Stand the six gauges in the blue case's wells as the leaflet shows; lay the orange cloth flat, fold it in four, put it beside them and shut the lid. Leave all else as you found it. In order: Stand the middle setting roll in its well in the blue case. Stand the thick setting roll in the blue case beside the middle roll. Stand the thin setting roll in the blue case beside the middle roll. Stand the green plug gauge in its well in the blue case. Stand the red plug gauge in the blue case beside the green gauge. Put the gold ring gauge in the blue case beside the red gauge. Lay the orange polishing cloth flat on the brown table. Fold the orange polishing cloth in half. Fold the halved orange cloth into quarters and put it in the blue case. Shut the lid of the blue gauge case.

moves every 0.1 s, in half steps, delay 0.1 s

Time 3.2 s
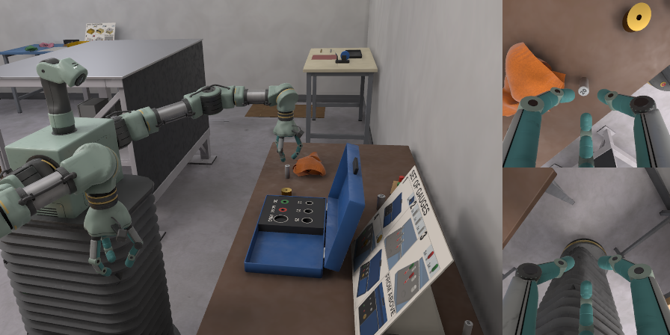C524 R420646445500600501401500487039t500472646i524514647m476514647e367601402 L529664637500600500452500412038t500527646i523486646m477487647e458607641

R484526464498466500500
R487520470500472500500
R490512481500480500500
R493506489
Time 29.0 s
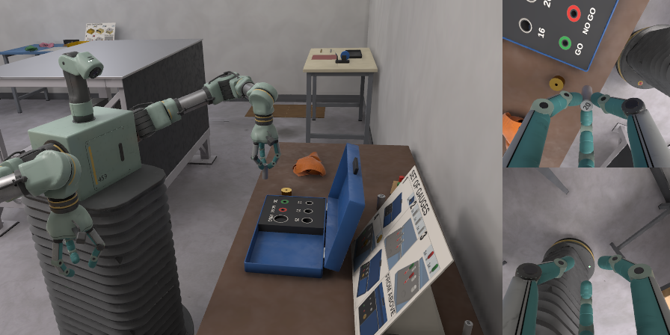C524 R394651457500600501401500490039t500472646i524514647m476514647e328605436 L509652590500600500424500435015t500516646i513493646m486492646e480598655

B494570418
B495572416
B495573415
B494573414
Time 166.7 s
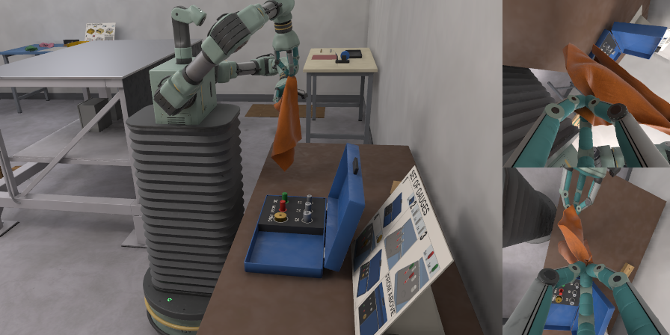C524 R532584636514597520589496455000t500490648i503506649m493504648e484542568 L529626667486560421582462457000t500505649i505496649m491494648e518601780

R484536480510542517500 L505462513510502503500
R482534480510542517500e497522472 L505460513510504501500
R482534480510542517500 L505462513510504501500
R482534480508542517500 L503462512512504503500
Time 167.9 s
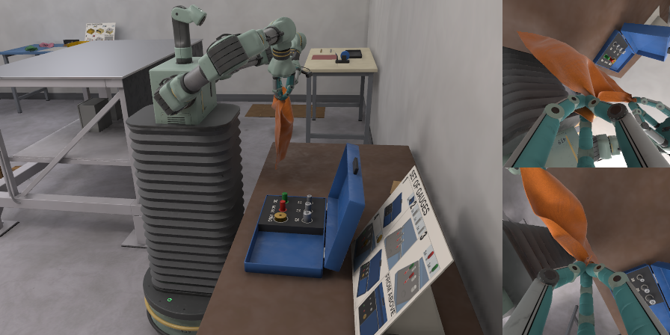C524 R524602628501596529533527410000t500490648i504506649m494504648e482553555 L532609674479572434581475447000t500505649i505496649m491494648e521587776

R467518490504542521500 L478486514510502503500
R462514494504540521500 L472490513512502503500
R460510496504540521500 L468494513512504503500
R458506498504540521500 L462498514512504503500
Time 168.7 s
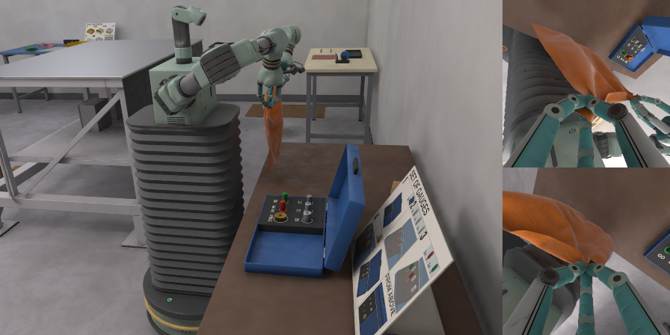C524 R512607626492593535478532408000t500490648i504505649m494504648e476557548 L522607679473579445579486441000t500505649i505496649m491494648e520581776

R456504499500540522500m523487483 L458504516512504503500
R454504499499540524500m521490485 L456504513512504503500
R454504499499540524500 L456504513512504503500m524515483
R456504499499540526500 L456502513512504503500
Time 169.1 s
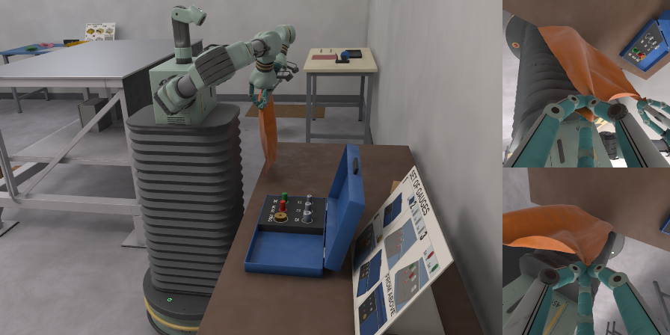C524 R504608626488592537452528417000t500491648i503506649m496500646e473558545 L515608682471582452578492438000t500505649i505496649m491494648e519579776

R456504499499538524500 L458502514512504503500
R456504501499538526500 L458504514512504503500
R456504501497538526500 L458504514512504503500
R456504501497538526500 L458504514512504503500
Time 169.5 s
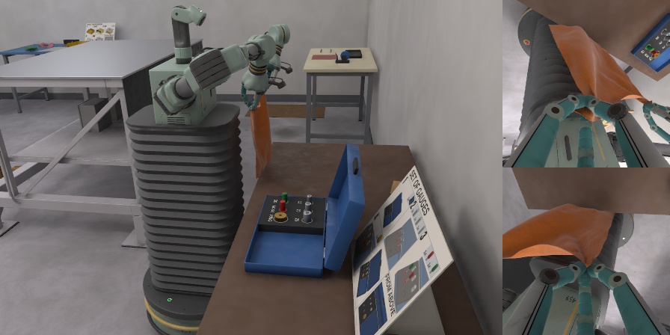C524 R497609626484590540431519430000t500491648i504506649m496500646e470560542 L508609684468585458577497436000t500505649i505496649m491494648e519578776

R460504500498536522500e479502488 L460502514510504503500
R466502500500528518500 L469502511508504503500
R474500499499522514500 L477500508506502503500
R484500500 L485500504
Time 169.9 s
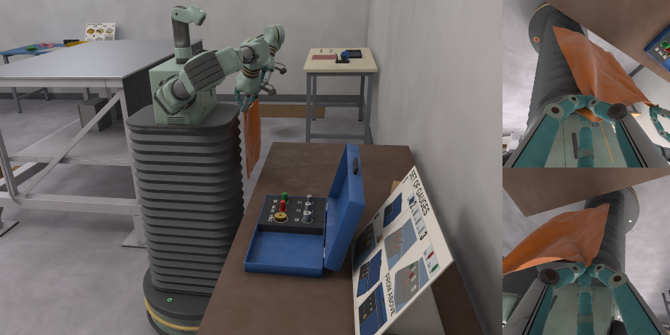C524 R490610626480588543415507447000t500491648i504506649m495500646e466561540 L501610687466587464575503434000t500505649i505496649m491494648e519577776

hold
hold
hold
hold
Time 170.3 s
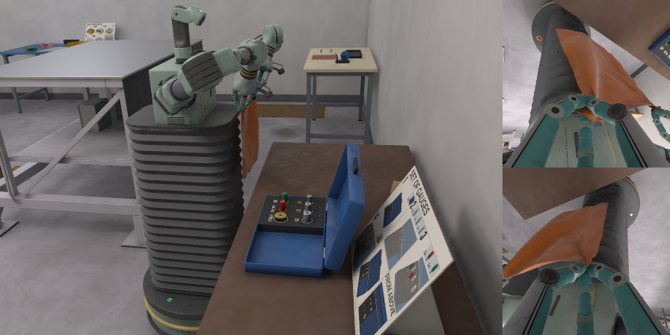C524 R488610626479587544412503452000t500491648i504506649m495500646e465561539 L500611687465587466575504434000t500505649i505496649m491494648e519576775

hold
hold
hold
hold
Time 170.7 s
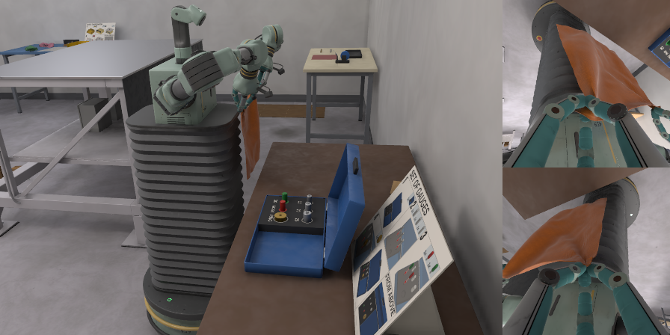C524 R488610626479587544413503452000t500491648i504506649m495500646e465561539 L500611687465587466575504434000t500505649i505496649m491494648e519576775

hold
hold
hold
hold
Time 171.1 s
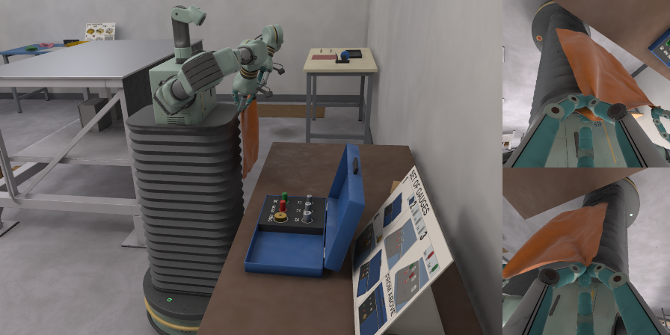C524 R488610626479587544413503452000t500491648i504506649m495500646e465561539 L500611687465587466575504434000t500505649i505496649m491494648e519576775

hold
hold
hold
hold
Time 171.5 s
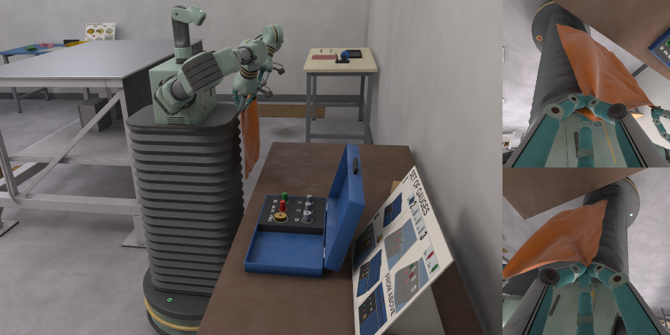C524 R488610626479587544413503452000t500491648i504506649m495500646e465561539 L500611687465587466575504434000t500505649i505496649m491494648e519576775

hold
hold
hold
hold
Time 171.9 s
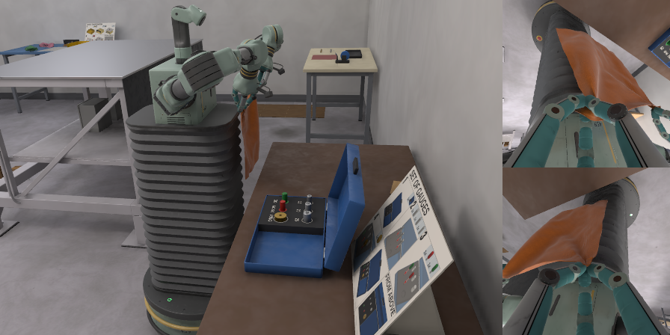C524 R488610626479587544413503452000t500491648i504506649m495500646e465561539 L500611687465587466575504434000t500505649i505496649m491494648e519576775

hold
hold
hold
hold
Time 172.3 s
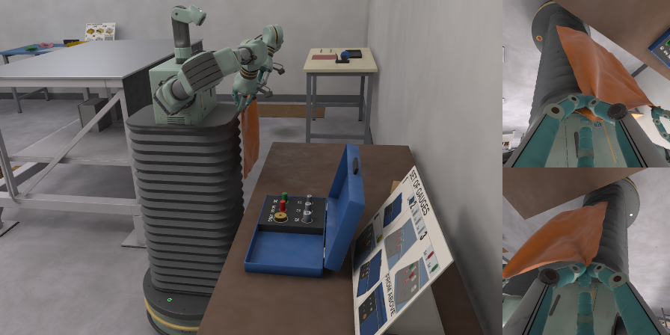C524 R488610626479587544413503452000t500491648i504506649m495500646e465561539 L500611687465587466575504434000t500505649i505496649m491494648e519576775

hold
hold
hold
hold
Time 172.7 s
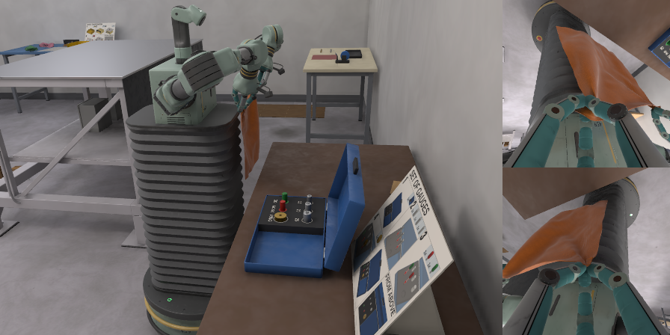C524 R488610626479587544413503452000t500491648i504506649m495500646e465561539 L500611687465587466575504434000t500505649i505496649m491494648e519576775

hold
hold
R498518500 L498518500502500500500
R500542500500498500500 L500542500504502500500
R502578500498496502500 L502576500506502503500
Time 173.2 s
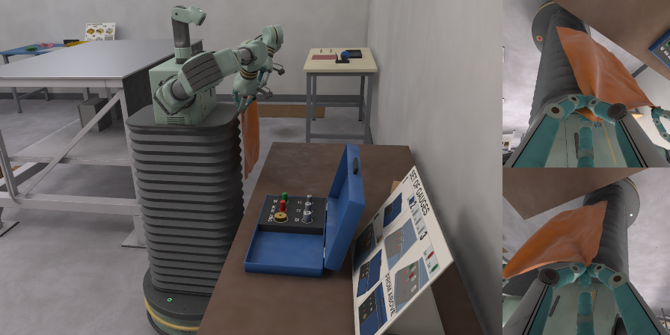C524 R488612626479587544413503452000t500491648i504506649m495500646e465561539 L500612687465587466575505434000t500505649i505496649m491494648e519577775

R506602501496492504500 L506602499508502503500e515546496
R506622501496492504500 L506620499508502503500e515552492
R508628499496490504500e551550513 L508628499510502503500
R510632499494490501500 L510630499510502503500
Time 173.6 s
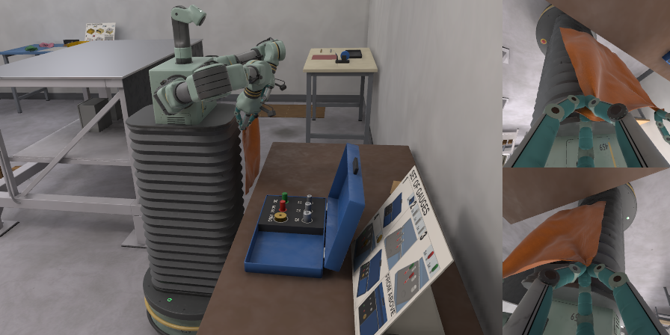C524 R489630626475588541415501448000t500491648i504506649m495500646e471568539 L501630687462588471574509433000t500505649i505496649m491494648e521584774

R519628496492488499500 L517628496510504499500
R541618494491484493500 L539618492511504493500
R566604489489480487500 L566604487509506487500
R592582484488474481500 L592582482510508481500
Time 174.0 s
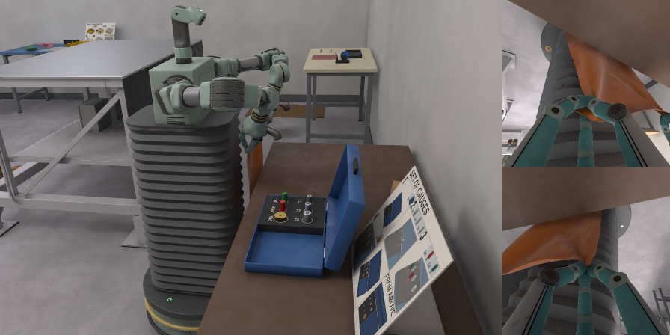C524 R494653625473590535419499441000t500491648i503506649m495500646e481577543 L506652687462590477572513432000t500505649i505496649m491494648e525594771

R609564481486472476500 L609564479509510475500
R617550480485470472500e557500554 L617550478509510471500
R619546478485468472500e554498556 L619546476509510471500
R619544478485468470500 L619544476509510471500
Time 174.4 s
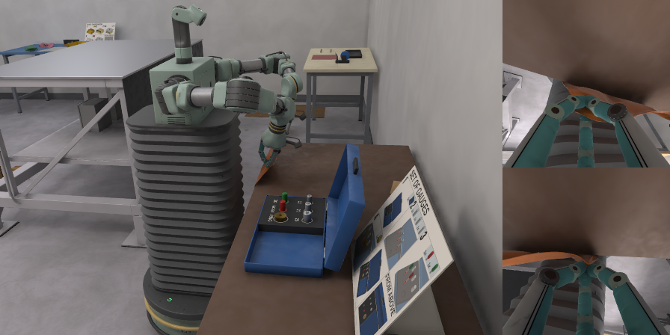C524 R513665621480595524431504428000t500491648i503506649m495500646e491581550 L525665683474595484570507429000t500505648i505496649m491494648e530597762

R621544479485468472500 L619544476507510471500
R619544478485470472500 L617544476507508471500
R615542480487472474500 L613544478509508475500
R607538481488478479500 L607538477508506479500
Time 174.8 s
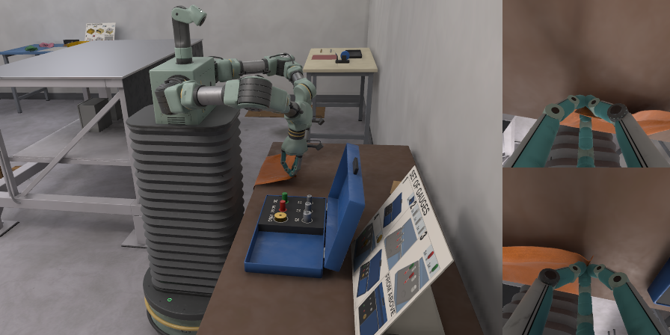C524 R535673617492599513447506416000t500491648i503507649m495500646e499582560 L547673679489599490566500425000t500504648i505495649m491494648e534597752

R600534483490484485500 L601534481508506483500
R592528482489490489500 L592528482507504487500
R586524485491494493500 L586524483507502491500
R580520486492496497500 L580520484507500495500
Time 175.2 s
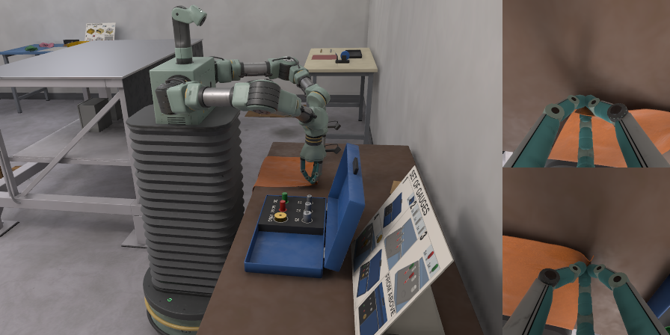C524 R555680613500600505456505410000t500491648i503507649m495500646e507588570 L567680675498600496563498423000t500504648i505495649m491494648e538600738

R576518488494498499500 L576518484506500497500
R568516489494500499500 L566516487506500497500
R555512490494500499500 L553512490
R533506493 L533506493
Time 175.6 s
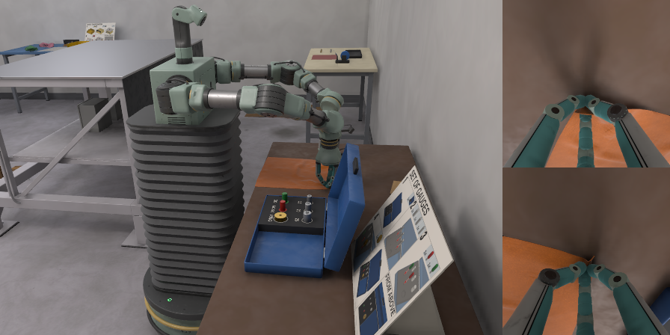C524 R567683611500600502457502410000t500492648i503506648m495500646e511592577 L579683673499600499563500423000t500505648i505495649m491494648e539602729

hold
hold
hold
R500500498500502500500t500519489i479484482m521491485 L500504504t500479487
R503502494500504500500t500510493i489489489m512496491 L504504504t500489492i486510488m515510489
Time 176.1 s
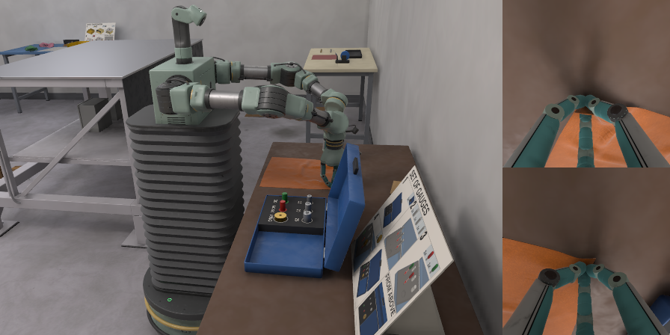C524 R570684611500600501457500410000t500492648i503505648m495500646e513594581 L582683673500600500563500423000t500505649i505495649m491494648e539603725

R505502492t500493497i507500496m495506498 L506504505t500511499i505499496m498500496
R505500490500504500500t500485499i520508499m483514501 L506504505t500520498i518491498m486493498
R505498490500504500500t500482500i522509500m482514502 L505500507500498500500t500522499i521489500m484491500
R503496492500506498500t500483501 L505496507t500516499i518489501m485491501
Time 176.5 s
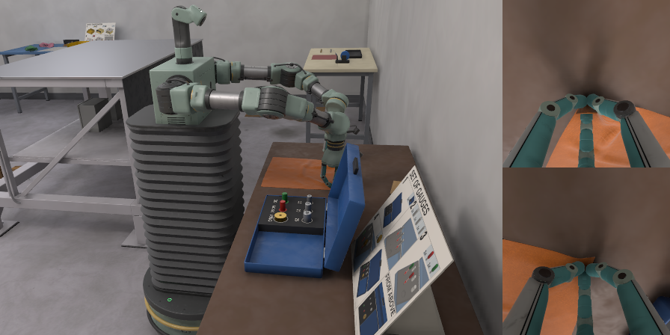C524 R571684609500600501455500411007t500486645i508506645m491504645e513595581 L583684673500600500563500423008t500513647i508495645m489494645e539603724

R501498492t500487501m491506501 L503496506i508495501m493496501
R503498492500506500500t500491500i503502500m494504500 L506496505t500502500m497498500
R503498490t500499500 L506498505m500500501
R505498490500506500500t500501500i498499499m500501500 L506498505
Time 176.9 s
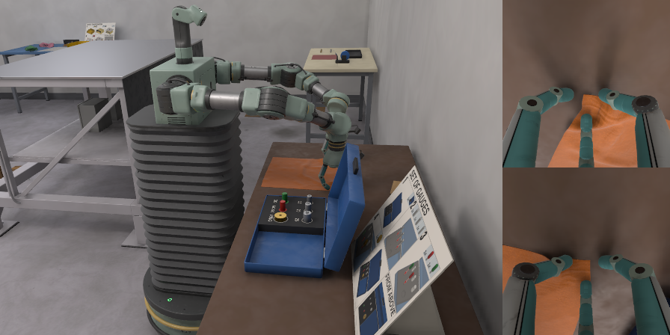C524 R572684608500600501452501412043t500468646i525514647m476513646e513595581 L584684674500600500564500423041t500529646i525486647m475486646e539603724

R503498490t500509498i491495497m510495497 L506498505500498500500m501500500
R503498490500504498500t500513496i484491493m518490493 L506498505
R503498492500504500500t500516494i481489491m521488490 L506498505
R505496492500506500500t500497502i506504503m493504503 L504498502
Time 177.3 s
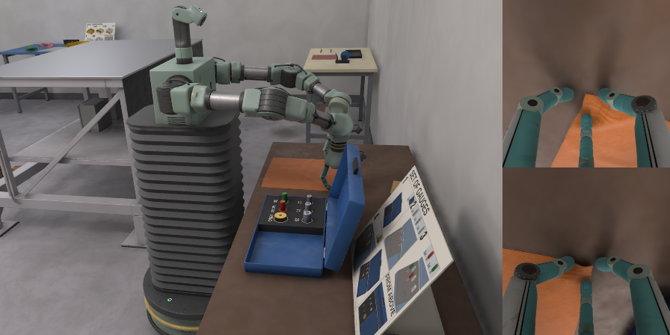C524 R573684606500600501450501414021t500478644i515508642m486508642e513596581 L586684675500600500565500424041t500528647i525486647m476486647e539604723

R505496492 L506498505
R505494490498506500500 L506494505500498498500
R505482488498512500500i507504502 L509480507
R505462488500518500500 L509462507500496498500
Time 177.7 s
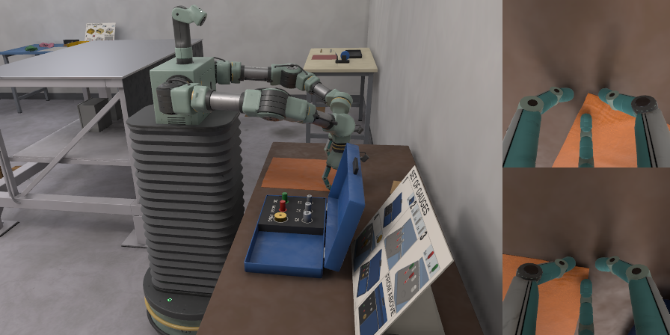C524 R575684604500600500447500415037t500473647i522513647m477513646e513597582 L588684675500600500565500424041t500528647i525486647m476486646e539604723

R503436492500528498500 L506436505500494500500
R494416497500536498500 L496418502500492500500
R477414508500542500500 L478412502500490500500
R457422511500546500500 L457420507500490500500
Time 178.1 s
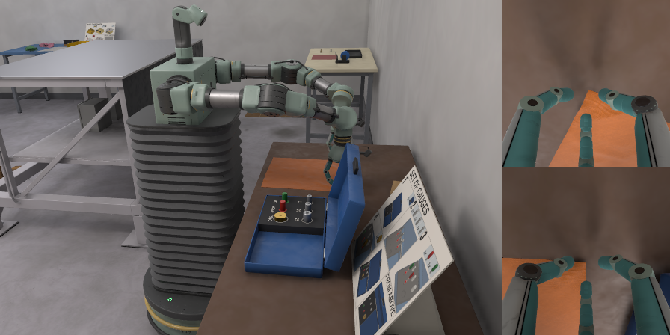C524 R576676603500600501435501424040t500472647i524514647m476514647e512591580 L589675676500600500567500426041t500528647i525486647m476486646e539598724

R430444517500546500500 L432444515500488500500
R410464519500546500500 L413466523500490500500
R399480519500546502500e465458452 L401482526500490500500
R400488517500544502500e468462460 L401486526500490502500
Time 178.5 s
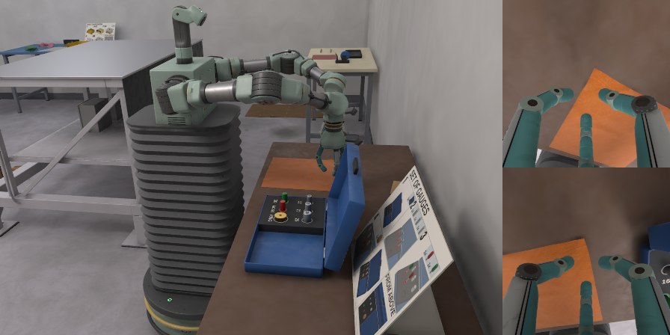C524 R566665606501600500417501444040t500472647i524514647m476514647e507580573 L580665678501600500572499431041t500528647i525486647m476486646e538590734

R416490513500536500500e475474469 L417488521500492502500
R437494509500526500500 L440492516500494502500
R465496506 L465496508
L483498504
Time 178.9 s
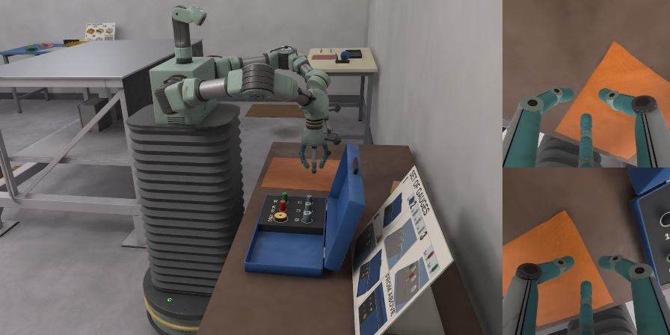C524 R550663608501600500406501465040t500472647i524514647m476514647e501574565 L564663682500600500575499434041t500528647i525486647m476486646e536588745

R496498502
hold
hold
hold
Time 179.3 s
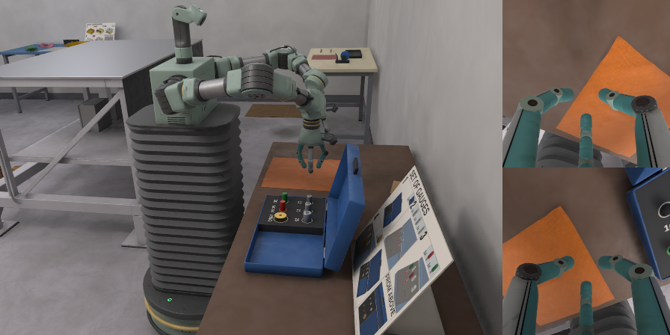C524 R549663609501600500406501466040t500472647i524514647m476514647e501574565 L563663682500600500576500435041t500528647i525486647m476486646e536588746

R496496500500502500500
hold
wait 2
R486512501t500492500i507504500m493504500 L485512504t500508500i507496500m492496500
R470530503502500500500t500490500i509505500m491505500 L473528509500502500500t500510500i508495500m491495500
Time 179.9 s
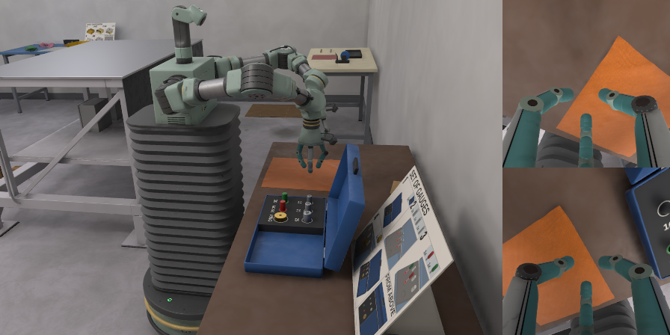C524 R549663608500600500406500467040t500472647i524514647m476514647e501574565 L563663682500600500576500435041t500528647i525486647m476486646e536588746

R447556502502502500500 L456554513500504500500t500508500
R439570504502502500500 L448568517498504500500
R445576504502502500500 L452576513498504500500
R461572504 L467572511
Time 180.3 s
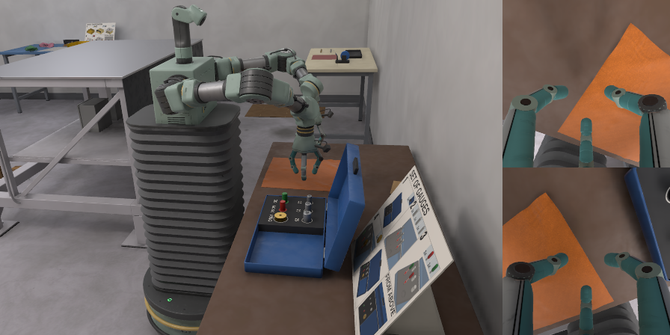C524 R542671609500600501405501468059t500462647i532519647m467519647e500578562 L557671684500600500574500433059t500538647i532481647m468481647e535592749

R480560502 L483560504
R492548501 L494548503
R498528502 L498528500
L498512500
